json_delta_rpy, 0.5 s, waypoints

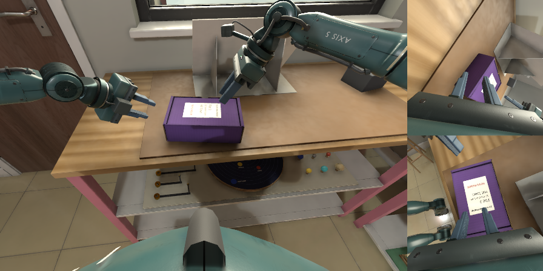R 541 -56 145, 3 50 -87, 100 -6 0, 31. L 535 166 101, 49 -54 -69, 39 -57 72, 34. Base. Head 0 46. Camera 110 0 426, 70 0 -72, 0 -100 0

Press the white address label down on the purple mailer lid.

{"right": {"position": {"x": -28.7, "y": -66.5, "z": 31.1}, "rotation": {"roll": 0.0, "pitch": 0.1, "yaw": 0.1}, "grip": 0.46}, "left": {"position": {"x": -11.3, "y": 11.7, "z": 23.9}, "rotation": {"roll": 5.9, "pitch": 5.2, "yaw": 0.1}, "grip": 0.46}, "head": {"pan": 0.2, "tilt": -0.2}}
